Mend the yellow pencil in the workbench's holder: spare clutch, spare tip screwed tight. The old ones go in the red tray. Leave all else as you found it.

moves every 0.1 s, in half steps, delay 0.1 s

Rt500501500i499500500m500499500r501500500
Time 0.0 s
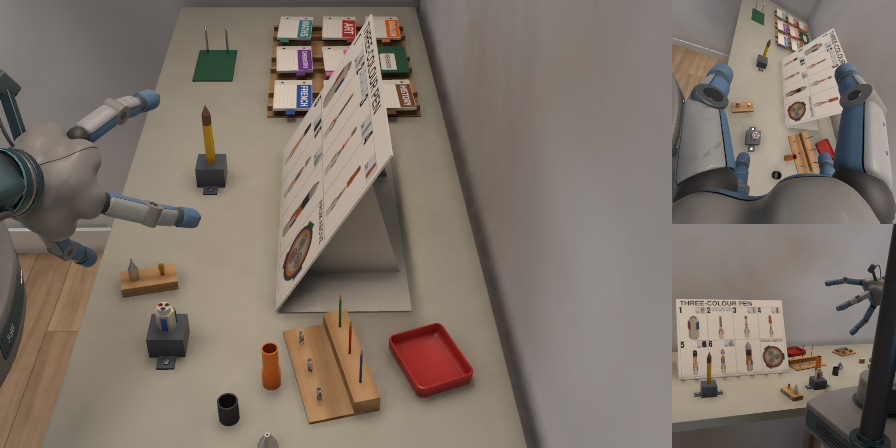C537 R440620430529553580587520455160t500407658i593500658m500593658r407500658e365566387

R502502515498502501500t500512500i488500500m500488500r512500500
R502506536492504506500
R504510562486506511500t500511499i489500499m500489499r511500499
R506514583481510513500t500511499i490500499m500490499r510500499
R507518596477512514500t500512500i489500500m500489500r511500500
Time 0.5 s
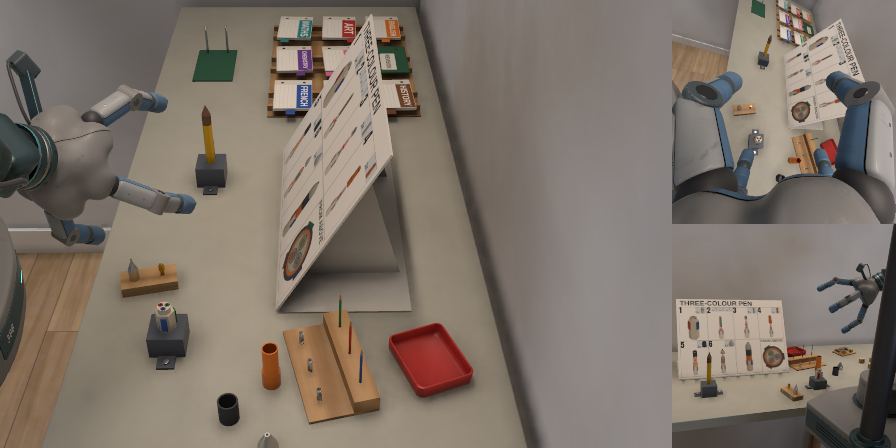C537 R441622440528560575584522451140t500421657i580500658m500580658r420500658e363565390

R505518602477514514500t500512500i488500500m500488500r512500500
R506516604477514514500t500513500i488500500m500488500r512500500
R508518607476514516500t500512500i488500500m500488500r512500500e557500490
R508518607476514516500t500512500i488500500m500488500r512500500e582498512
R507518609477516514500t500512500i488500500m500488500r512500500
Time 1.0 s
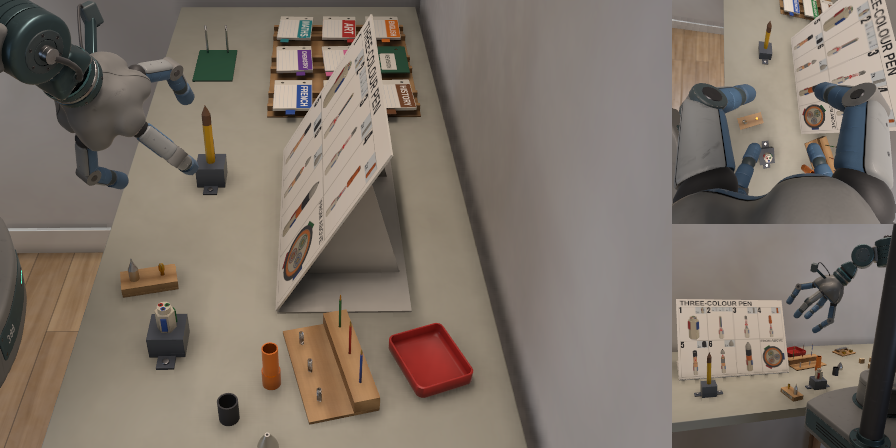C537 R443628467526579556574521436103t500441657i563500658m500563658r437500658e367566389

R507518609479516515500t500512500i488500500m500488500r512500500
R507518609479516515500t500512500i488500500m500488500r512500500
R507518609477514514500t500512500i488500500m500488500r512500500
R507520609476514516500t500512500i488500500m500488500r512500500
R508522607478516516500t500512500i487500500m500488500r512500500
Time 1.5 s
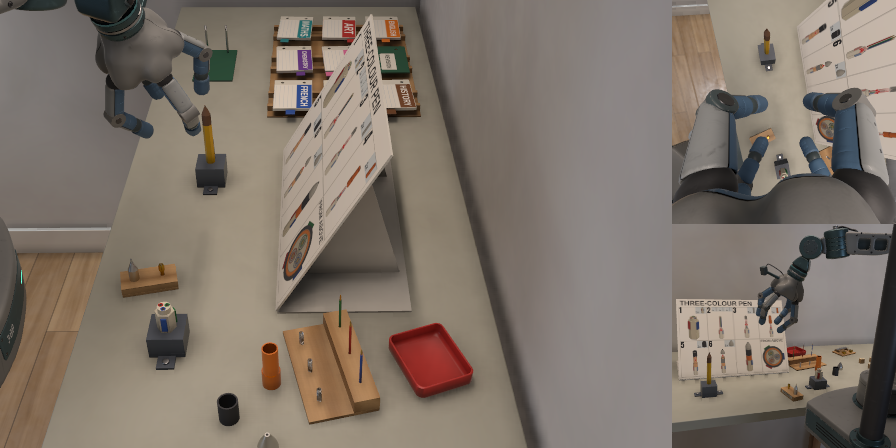C537 R444633495519592535562516423066t500460657i545500658m500545658r455500658e393567406

R508522607479516515500t500512500i487500500m500487500r513500500
R508520607479516515500t500505500i487500500m500487500r513500500
R508520607479516515500t500505500i494500500m500492500r507500500
R508520605479514515500i494500500m500494500r506500500
R507520600479512515500t500504499i494500498m500494498r506500498
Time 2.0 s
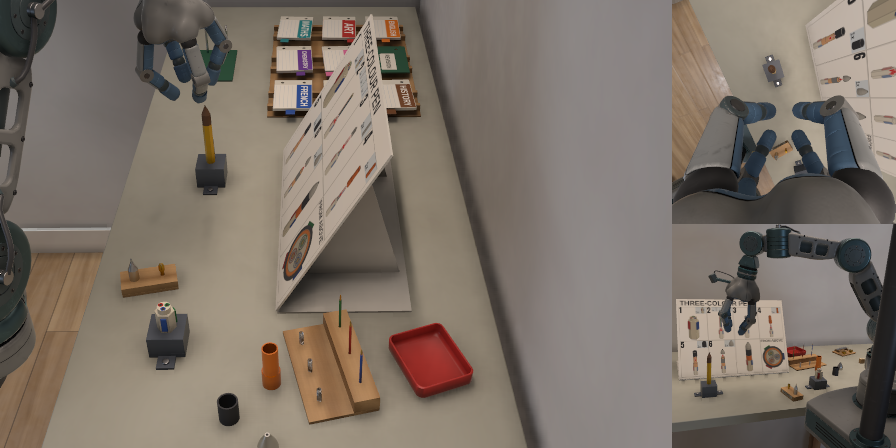C537 R446638520509598515548509413038t500472658i529500658m500529658r471500658e414576443

R506518583482512511500t500511496i483500493m500483493r517500493
R504514562488508507500t500501500i499500500m500499500r501500500
R500506535494504505500t500497501
R500502513
hold
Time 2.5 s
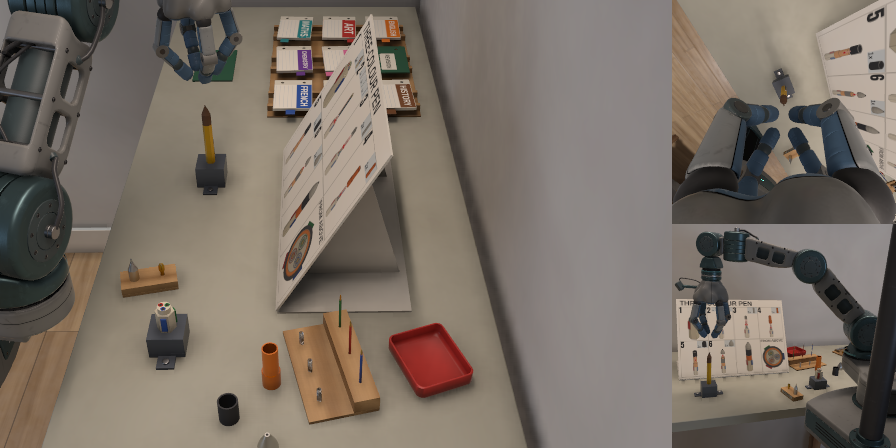C537 R447642539499600500540500408028t500476657i523500657m500523657r477500657e422586472

hold
R499502502
R499510502500508500500
R499522502500516500500
R499536502500524500500
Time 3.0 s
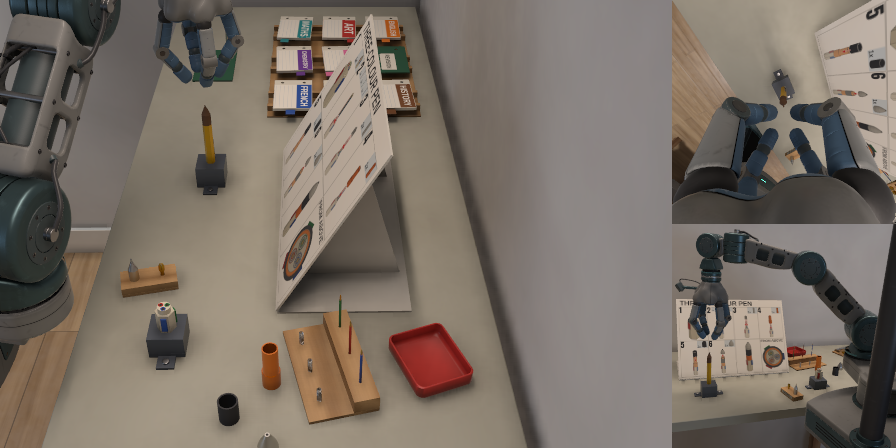C537 R447643539500600500538500407031t500475657i525500657m500525657r475500657e422588472

R501546502500532500500
R499552502500534500500
R499554502501536498500
R500550500501536498500
R500542500500532500500t500504500i495500500m500495500r505500500
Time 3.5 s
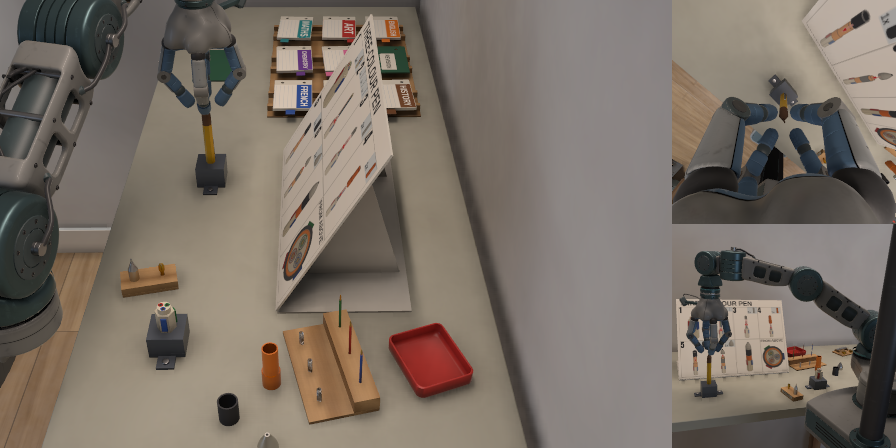C537 R447655540500600500510500401031t500475657i525500657m500525657r475500657e421599474

R500532500500524500500
R500522500500516500500t500504500i495500500m500495500r505500500
R498510499500508500500t500504500i495500500m500495500r505500500
Rt500504500i495500500m500495500r505500500
Rt500504500i495500500m500495500r505500500
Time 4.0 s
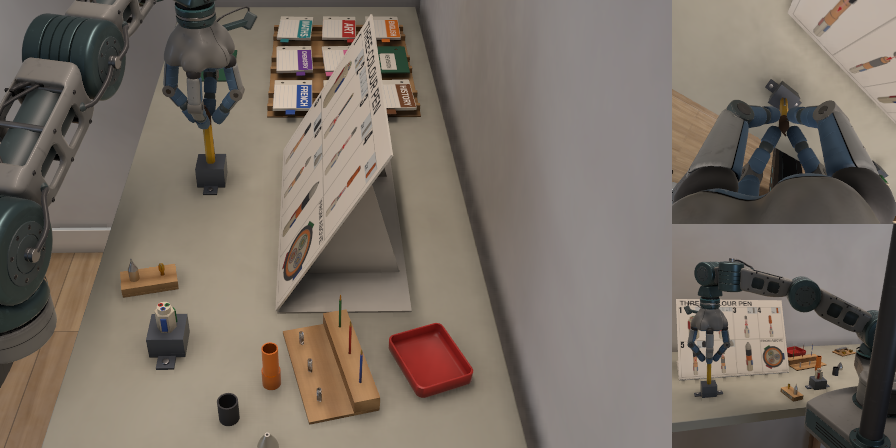C537 R447663540500600500490500401019t500481657i518500657m500518657r482500657e421607475

Rt500505500i495500500m500495500r505500500
Rt500505500i495500500m500495500r505500500
R500500500500492500500t500501500i498500499m500499499r502500499
R502500501500454500500t500513492i478500486m500478486r522500486
R502502501500412500500t500526481i460500467m500460467r540500467
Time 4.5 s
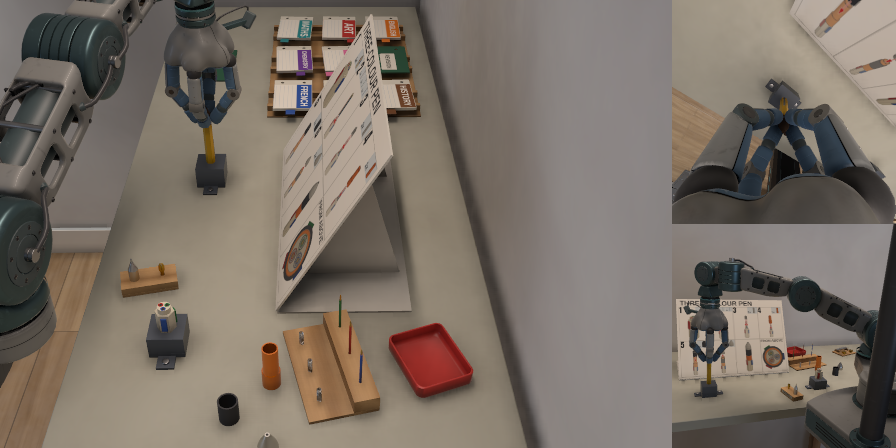C537 R447663540500600500496500400011t500485658i515500658m500515658r485500658e421607475

R500500500500392500500t500534472i451500451m500451451r549500451
R500498500500388500500t500533474i452500453m500452453r548500452
R500498500500388500500t500532475
R502496501501388502500e506512495
R500496500501388502500e504524501
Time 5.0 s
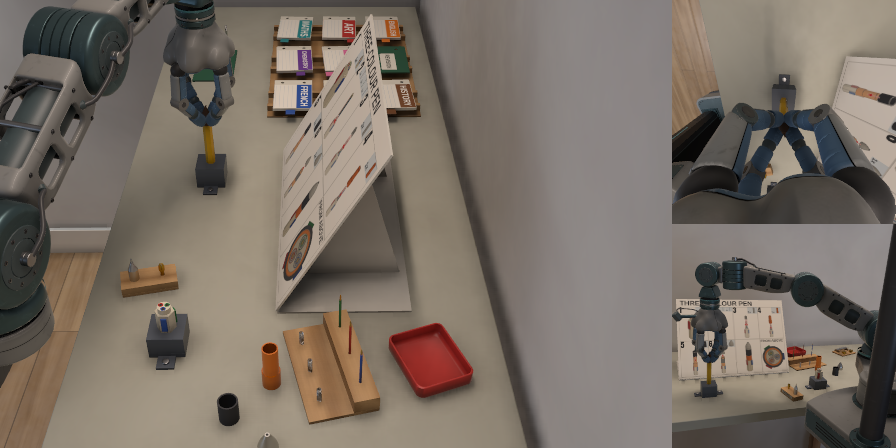C537 R447663540501600500575499434007t500487655i513500657m500513657r487500657e423603472

R500498500502388501500e500518500
R500498500500388500500
R502498501500388500500
R502498501500390500500
R500498500500392500500
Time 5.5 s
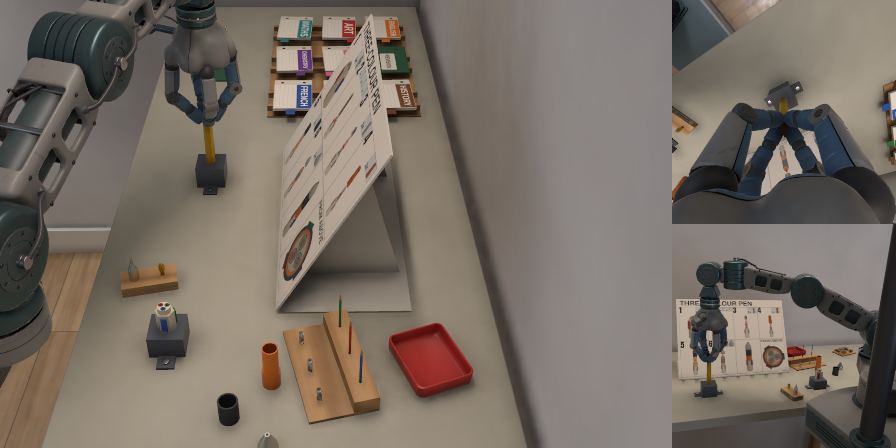C537 R447663540500600500591500542007t500487655i513500657m500513657r487500657e424605472

R498500499500390500500
R500500500500390500500
R500500500498390501500e491486502
R500500500498388501500
R496498499500382500500t500531476
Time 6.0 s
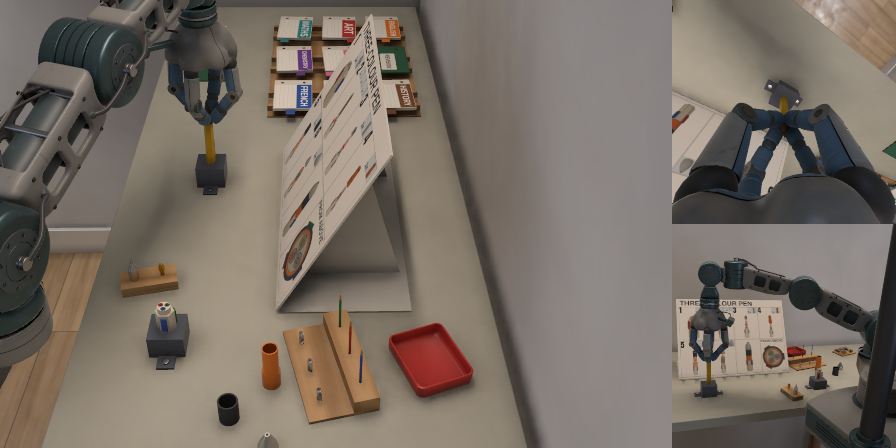C537 R447663540500600500513500599007t500487655i513500657m500513657r487500657e426607472

R502498499500386500500
R502500499500388500500e491504502
R499500502500388500500
R497498497500384500500
R502498501500386500500
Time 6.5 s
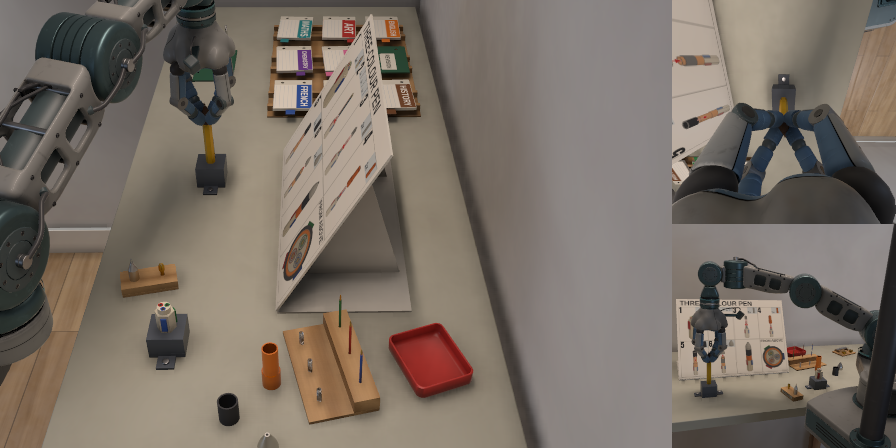C537 R447663540500600500419500559007t500487655i513500657m500513657r487500657e426605472

R502500501501388498500e493506502
R500500500500394500500t500526482i459501464m500459464r541501464
R499498498500428500500t500510494i482500489m500482489r518500489
R501498502501472498500t500499500i501500500m500501500r499500500e476452497
R499500502t500497500i503500500m500503500r497500500
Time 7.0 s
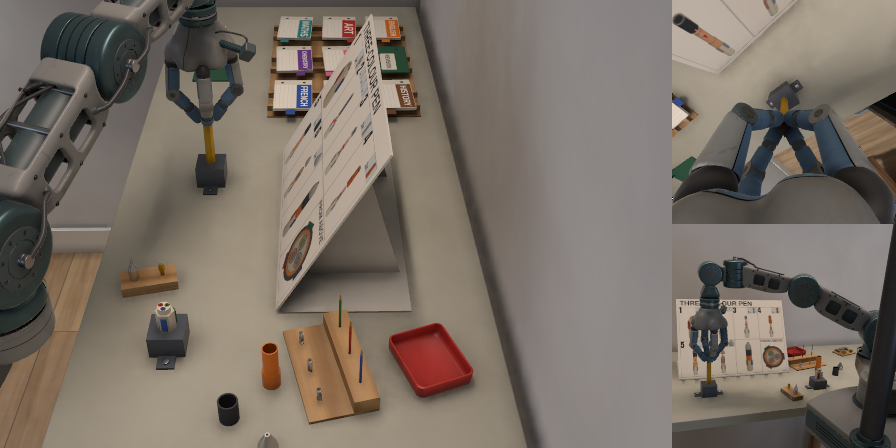C537 R447663540499600500402499482008t500487656i513500657m500513657r487500657e428605472

Rt500496500i504500500m500505500r496500500
Rt500493501i507500500m500507500r493500500
Ri507500500
R496498499500500500500t500497501i504500500
R498500499500504500500
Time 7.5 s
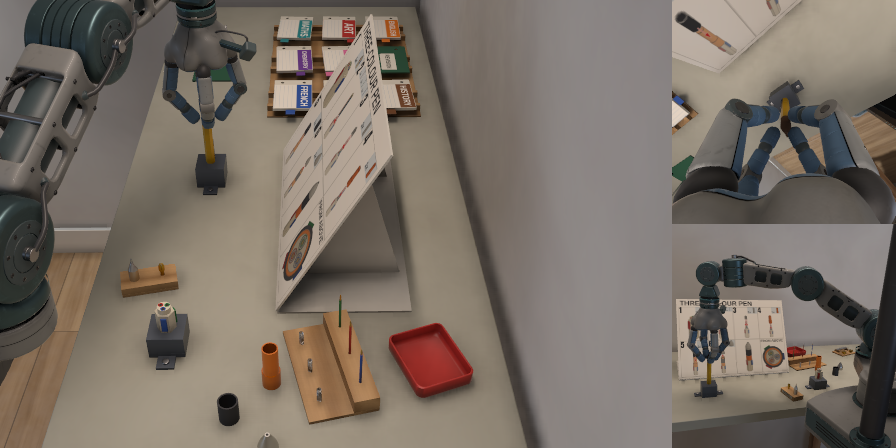C537 R447663540500600500402500480024t500478657i522500657m500521657r478500657e424599472

R500500500500542500500
R500500500500586500500
R500500500500608500500
R500500500500612500500e499504498
R500500500500612500500t500499500
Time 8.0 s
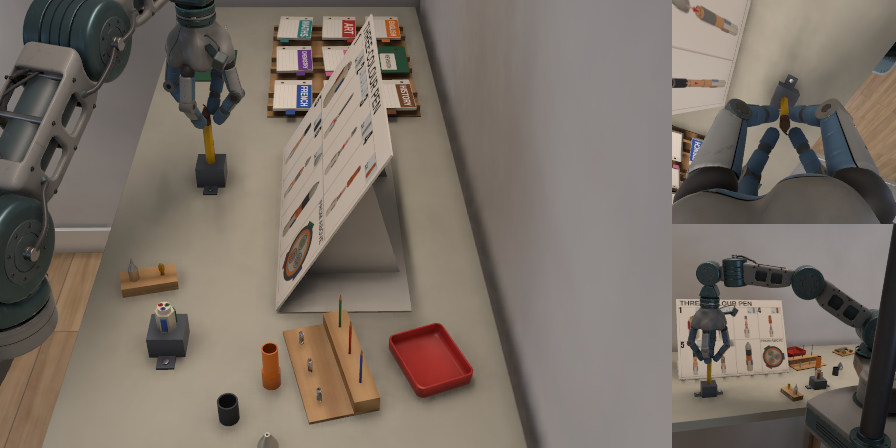C537 R447663540500600500409500541025t500478657i522500657m500522657r477500657e424598471

R500500500500612500500
R500498500500612500500
R500500500500612500500
R502500499500612500500
R502500499500612500500
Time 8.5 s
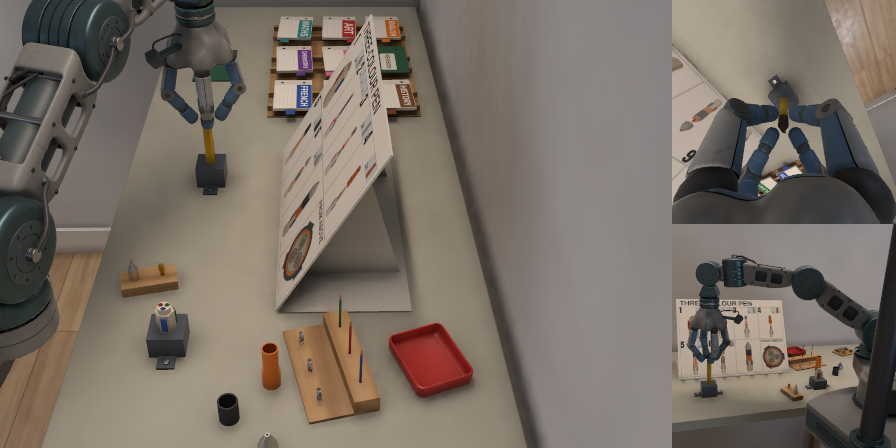C537 R447663540500600500490500599026t500477657i522500657m500522657r477500657e424599472

R500500500500612500500
R500500500502612501500
R500500500502612501500
R501500498500612500500
R500500500499612502500
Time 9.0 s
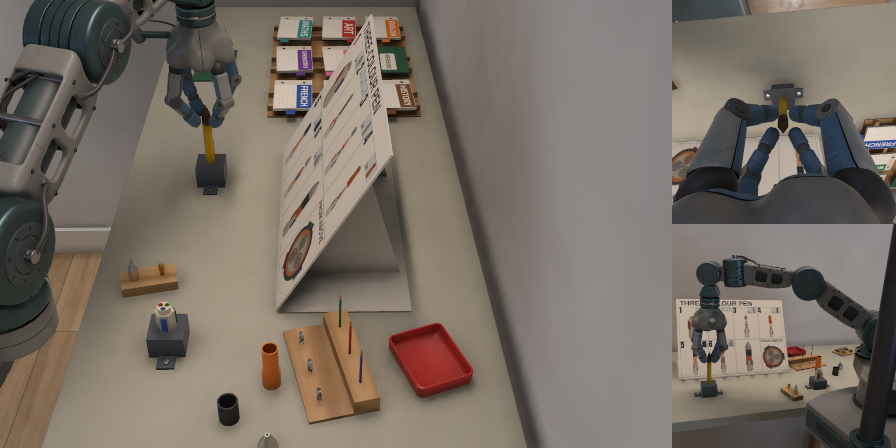C537 R447663540500600500581500559026t500477657i522500657m500522657r477500657e424599471

R500500500500612500500
R501500498500614500500
R498500499500612500500e500506500
R500500500500612500500
R500500500500612500500t500504500i496500500m500496500r505500500
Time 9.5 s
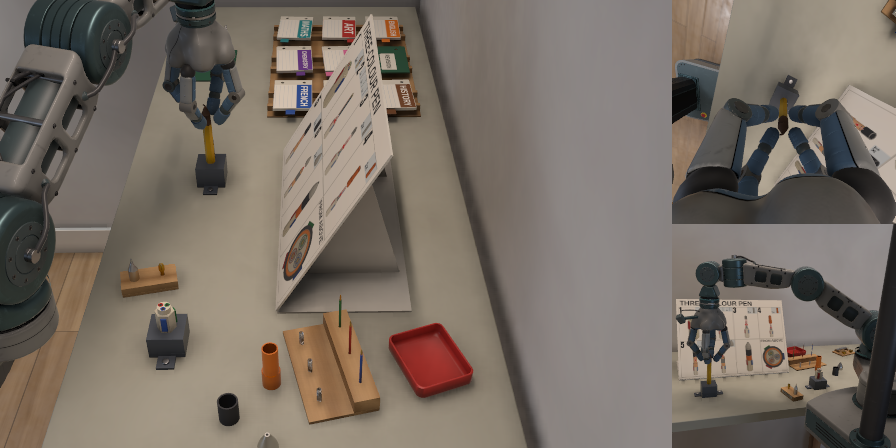C537 R447663540500600500591500460026t500477657i522500657m500522657r477500657e424599472

R500498500500612500500
R500500500500608500500t500504500i496500500m500495500r505500500e501502498
R500500500500572500500t500504500i496500500m500495500r505500500
R500500500t500504500i496500500m500495500r505500500
R500500500501504498500t500504500i496500500m500495500r505500500
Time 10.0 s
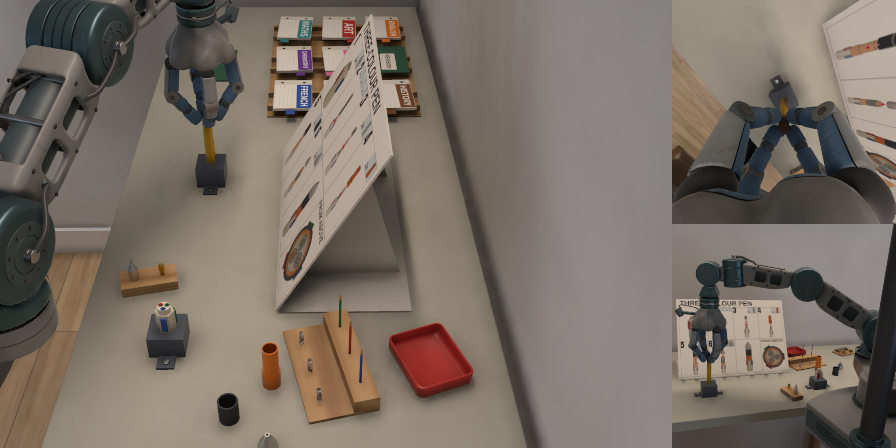C537 R447663540500600500531500405015t500483657i517500657m500516657r484500658e424600472

Rt500505500i496500500m500495500r503500500
Rt500505497i491500495m500491495r509500495
R500500500t500519488i471500480m500470479r530500479
R500500500500494500500t500530477i456500461m500456460r545500460
R500498500500458500500t500527480i460500466m500459465r541500465
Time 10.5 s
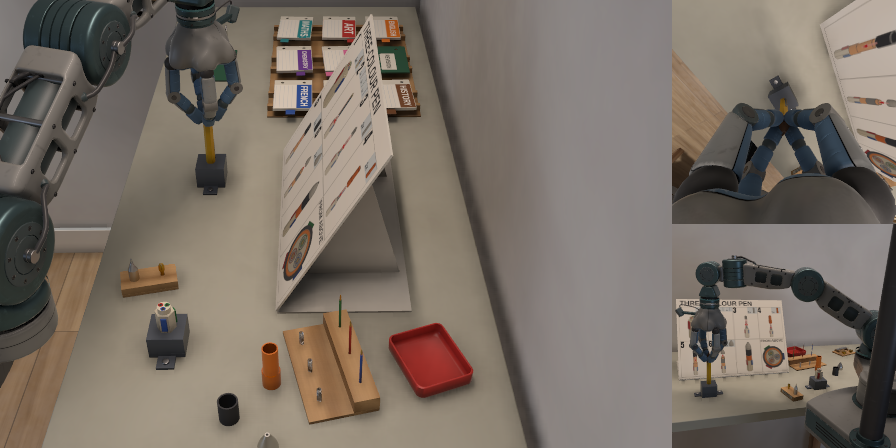C537 R447663540500600500531500405008t500486656i514500657m500513657r487500657e424600472

R500498500500416500500t500522485i465500474m500465473r535500473
R499498502500392500500t500519488i469500478m500469477r532500477
R500500500500388500500t500517490i472500481m500471480r529500480
R500500500499388502500t500516490i474500482m500473481r527500481
R500500500499386502500t500515492i475500484m500474483r526500483
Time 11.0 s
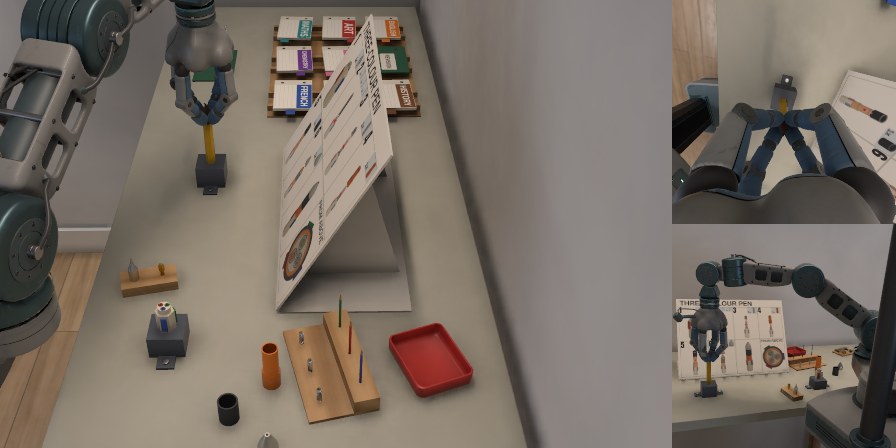C537 R447663540500600500591500459008t500486656i514500656m500513657r487500657e424597472

R500500500500386500500i476500485m500476484r525500484
R500498500500388500500t500514492i477500485r524500484
R500500500500388500500i477500486m500477485r524500485
R500500500500388500500i478500486r523500485
R498500499500388500500
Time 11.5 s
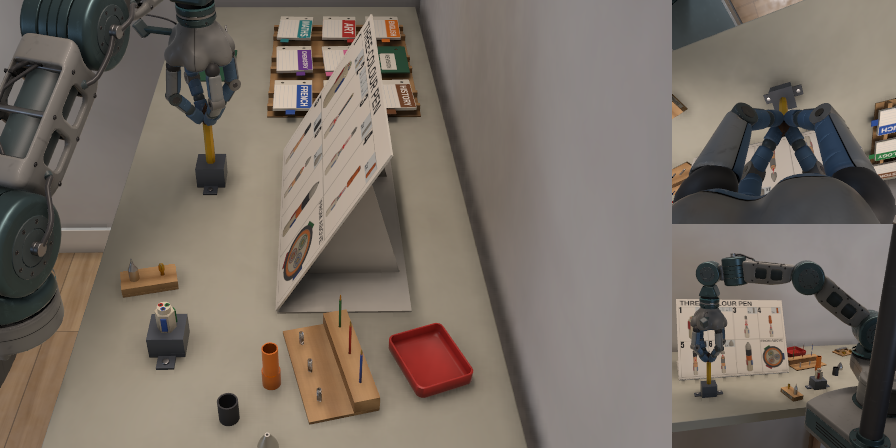C537 R447663540500600500581500558008t500486656i514500657m500513657r487500657e424595472

R500500500500388500500t500513493r523500486
R500500500500388500500m500478486
R500500500500388500500
R500500500500388500500
R500500500498388499500
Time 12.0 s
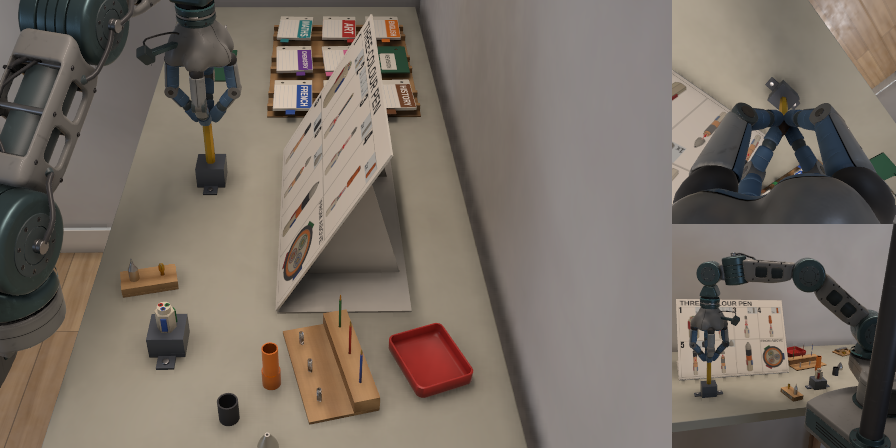C537 R447663540500600501491499600008t500486656i514500656m500513657r487500657e424593471

R500498500498386499500
R500498500500386500500
R500500500500388500500
R500500500500388500500
R500500500500388500500
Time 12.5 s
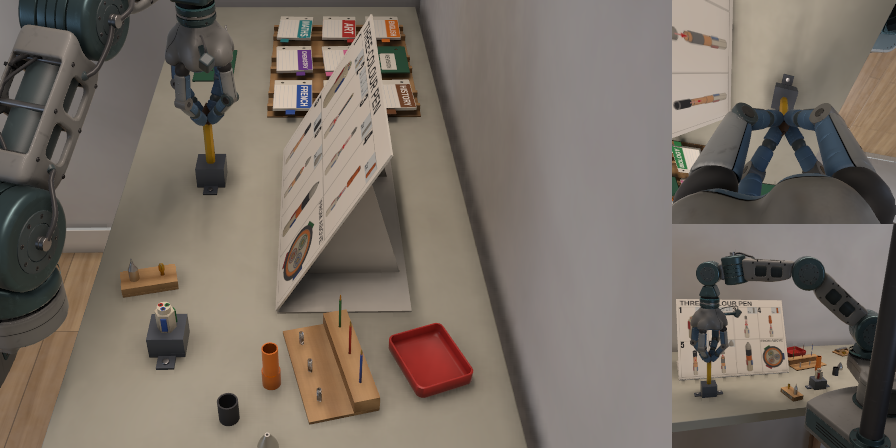C537 R447663540500600500409500542008t500486656i514500656m500513657r487500657e424592472

R500498500500388500500
R500498500500388500500
R500500500502392501500t500510495i482500490m500482489r518500489
R500500500502428499500t500504498i493500496m500493496r507500496
Rt500499500i501500500m500501500r499500500e499556498
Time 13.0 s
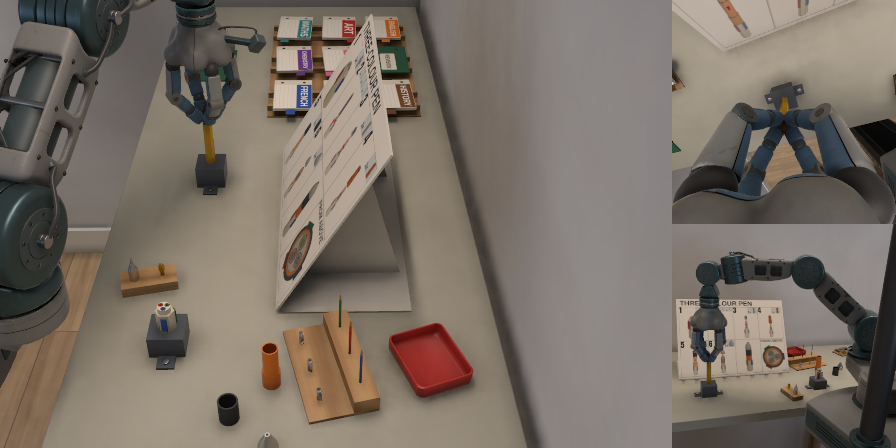C537 R447663540499600500416500446009t500486656i514500657m500513657r487500657e424591472

R500500500500496500500t500497500i503500500m500503500r497500500
Rt500495500i504500500m500504500r496500500e499558498
Rt500493500i506500500m500508500r492500500e498558499
Rt500496501r494500500e497558497
Rt500498501m500504500e497558497
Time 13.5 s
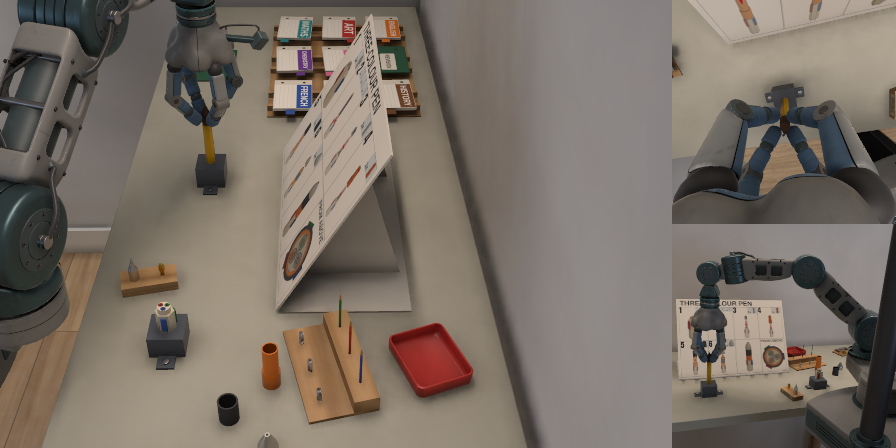C537 R447663540500600500419500442022t500479656i520500657m500520657r480500657e424590472

R500500500500506500500
R498500499500542500500
R498500499500584500500
R500498500500606500500
R500498500500612500500
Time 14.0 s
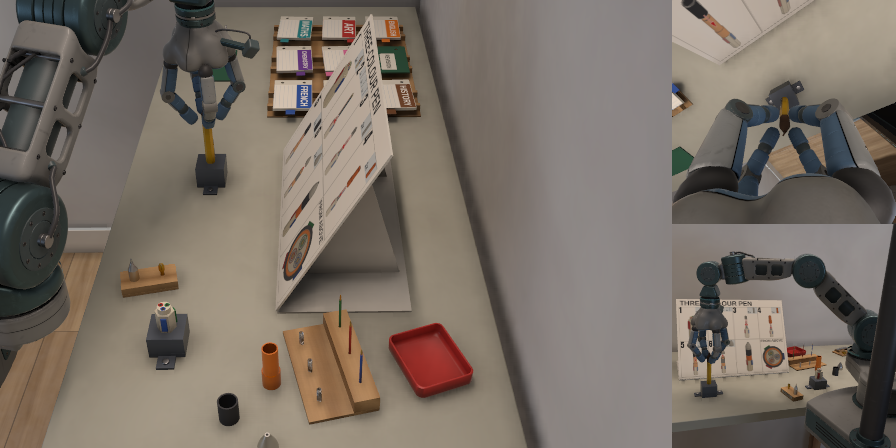C537 R447663540500600500405500470025t500478657i522500657m500522657r478500657e424590472

R500500500500614500500
R501500498500614500500
R502500501500612500500
R500500500500612500500
R500500500499612502500
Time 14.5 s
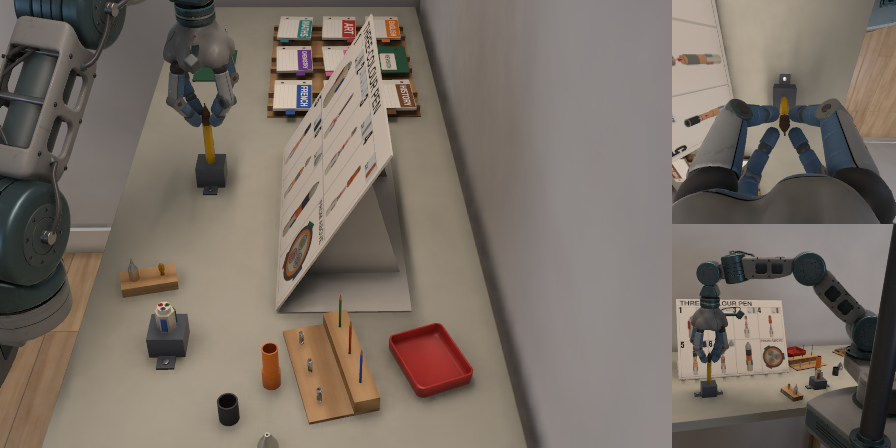C537 R447662540501600500433500575025t500478657i522500657m500522657r478500657e424588472

R501500498499612502500
R500500500500612500500
R500500500500612500500
R500500500500612500500
R502500501500612500500
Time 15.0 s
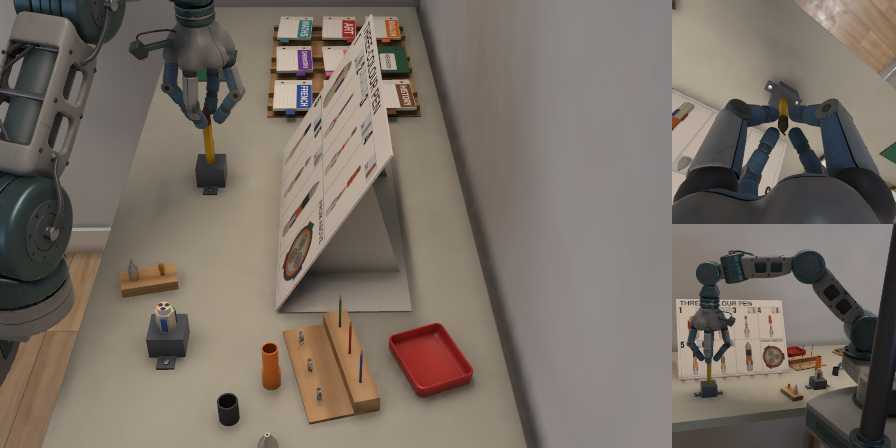C537 R447663540500600500531500595025t500478657i522500657m500522657r478500657e424587472

R500498500500612500500
R498498499500612500500e503556490
R500500500500612500500
R499502496500612500500
R499500502502612501500
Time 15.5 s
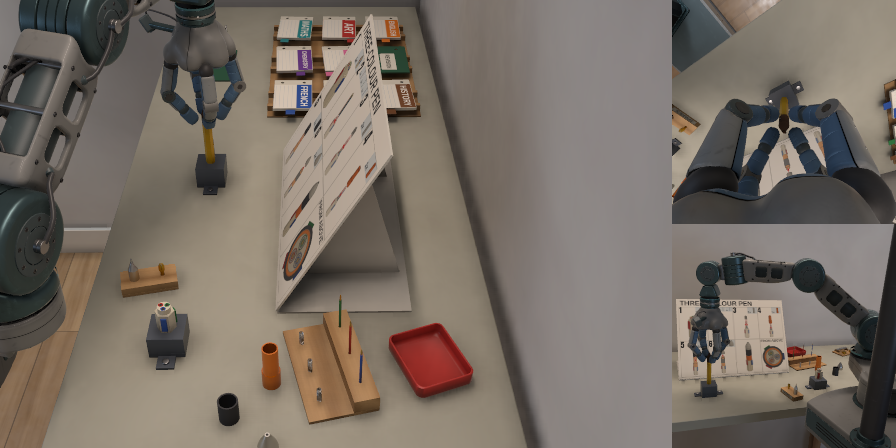C537 R447662540500600500598500521025t500478657i522500657m500522657r478500657e424593472

R500502500500614500500t500505500i496500500m500496500r504500500
R501498496500614500500
R500500500500608500500t500505500m500496500r505500500
R500500500500570500500t500505500i496500500m500495500r505500500
R500500500500526500500t500505500i496500500r505500500
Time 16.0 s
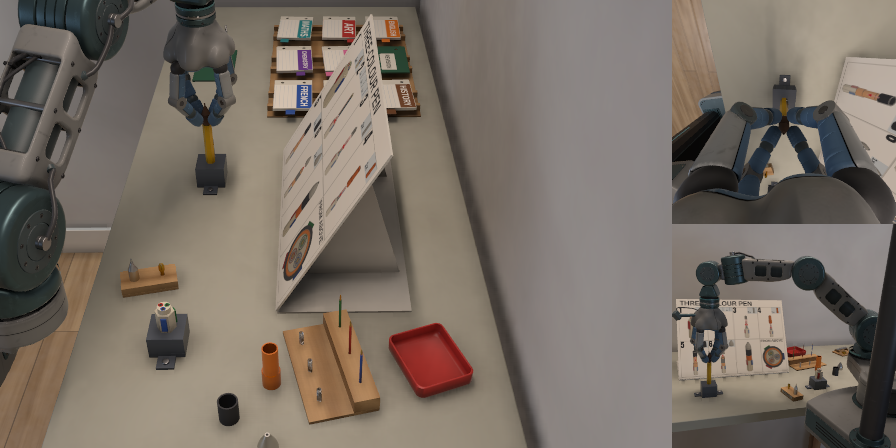C537 R447663540500600500571500429016t500483657i518500657m500518657r482500657e424592472

Rt500505500i496500500m500495500r505500500e497552495
Rt500500499i496500501m500501500r501500500e497552495
Rt500504498i496500498m500494497r505500497
Rt500510495i488500493m500485492r514500492
R500500500500496500500t500515492i480500487m500477487r522500487
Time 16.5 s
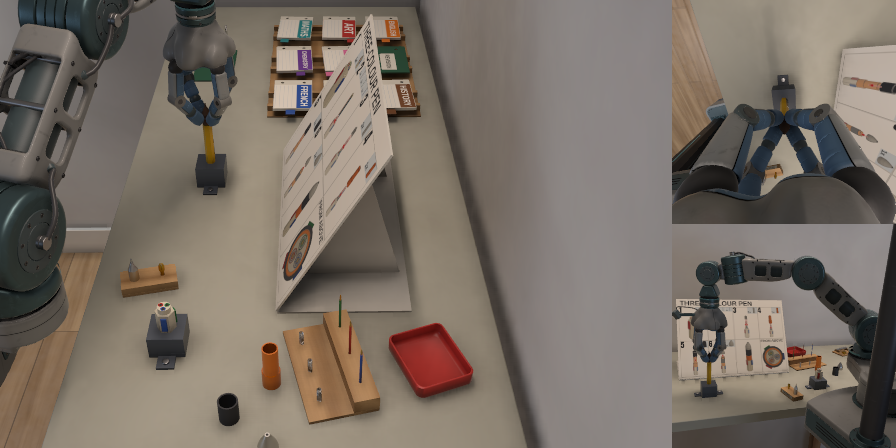C537 R447662540500600500567500426012t500486658i515500658m500517658r485500658e424591472

R500500500500458500500t500516491i478500486m500476486r523500486
R500498500500414500500
R500498500500394500500
R501498498502390501500e502500499
R501498498502388501500
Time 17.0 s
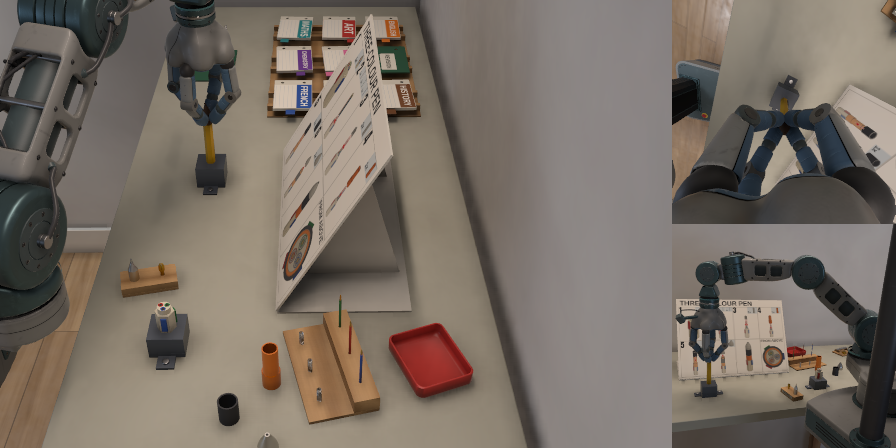C537 R447663540500600500595500469008t500488657i514500656m500515657r486500657e424591472

R500498500500386500500
R500498500500386500500
R500500500500388500500
R501500498500388500500
R500500500500388500500
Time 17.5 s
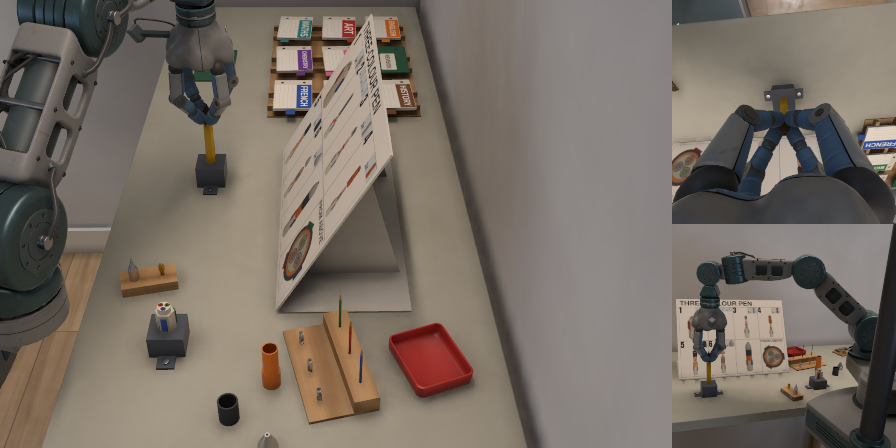C537 R447662540500600500568500574008t500488657i514500656m500515657r486500657e424590471

R500500500500388500500
R500500500500386500500
R498500499500386500500
R498500499500388500500
R500498500501388498500e498516499
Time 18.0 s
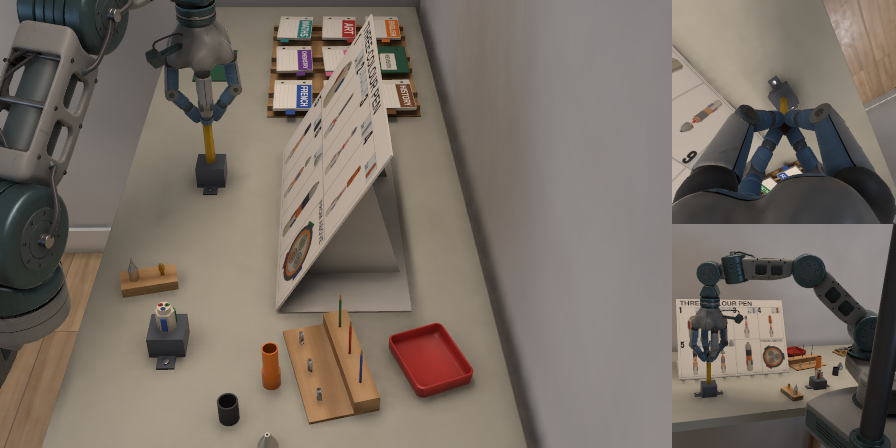C537 R447662540499600500470500595008t500488657i514500656m500515657r486500657e424590472

R500498500501388498500t500514492m500476485
R500498500500388500500
R499500502500388500500
R500500500500388500500
R499500498500386500500e500504500
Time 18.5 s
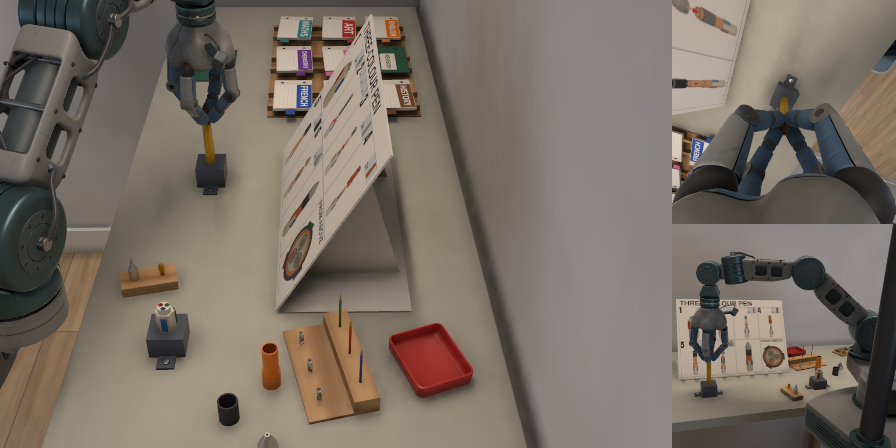C537 R447662540500600500402500522008t500488657i514500656m500515657r486500657e424591472

R500500500500386500500
R500500500500392500500t500511494i483501490m500480489r518501490
R500500500500430500500t500504498i493500497m500492497r507500497
R500500500500474500500t500499500i501500500m500501500r499500500
Rt500497500i503500500m500503500r497500500
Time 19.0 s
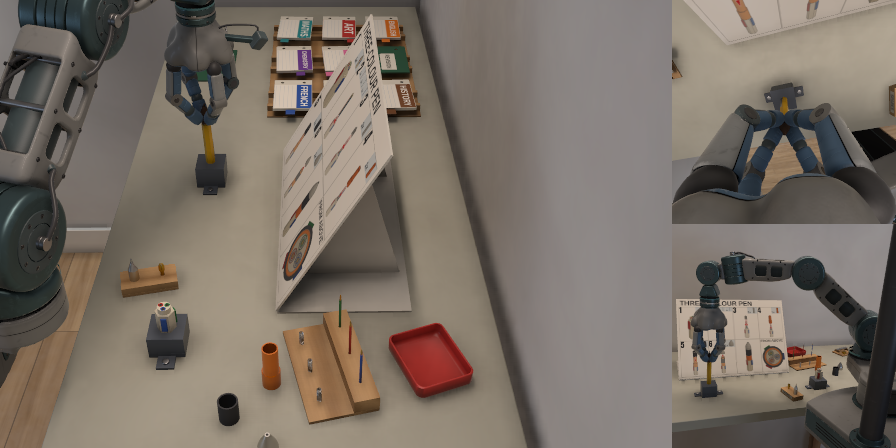C537 R447662540500600500418500442010t500487657i514500657m500516658r486500657e424592472

Rt500496499i505500499m500505499r495500499
Rt500491500i508500500m500507500r492500500
Ri505500500m500505500r494500500
Rt500495501i503500501m500502500
R500498500500504500500
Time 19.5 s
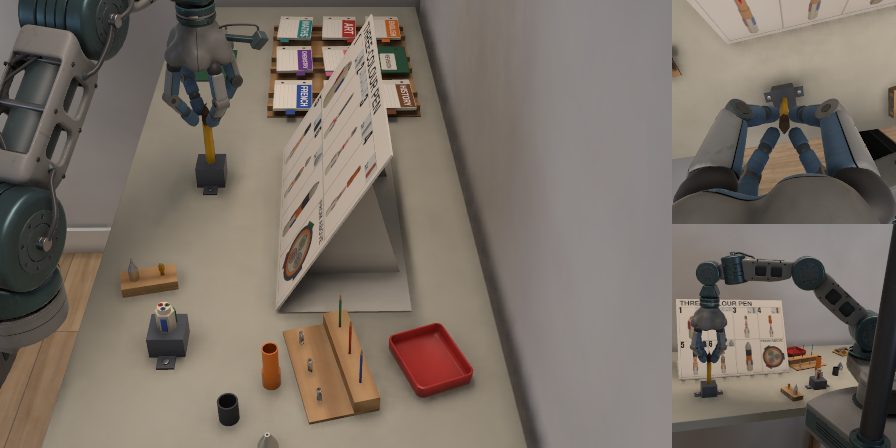C537 R447662540500600500418500442026t500478657i522500657m500523657r478500657e424592472

R500498500500540500500
R500500500501582498500e497504497
R500500500501606498500
R499500498500610500500
R500502500500610500500
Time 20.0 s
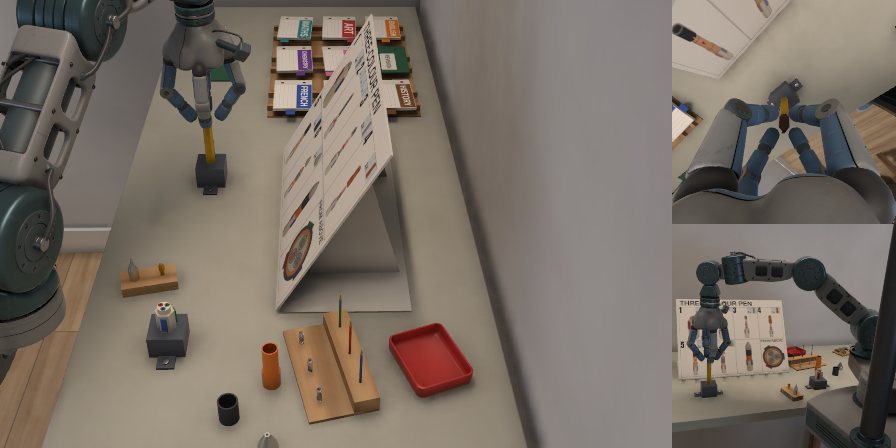C537 R447662540500600500401500489027t500477658i522500657m500523657r477500657e424592472

R500500500500610500500
R500500500500610500500
R500500500500610500500e501508498
R500500500500610500500
R501500498500610500500
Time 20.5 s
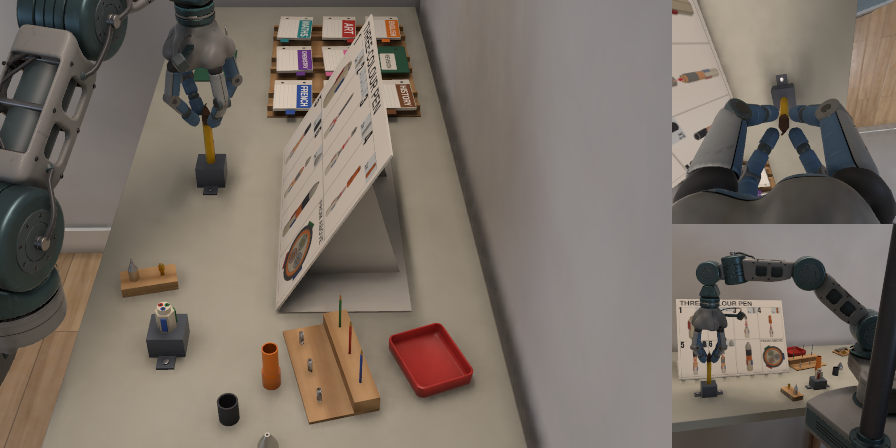C537 R447662540500600500447500585027t500477658i522500657m500523657r477500657e424592472

R500498500502610501500
R500500500502610501500
R501500498500610500500
R500500500499610502500
R499500502500610500500e500506500
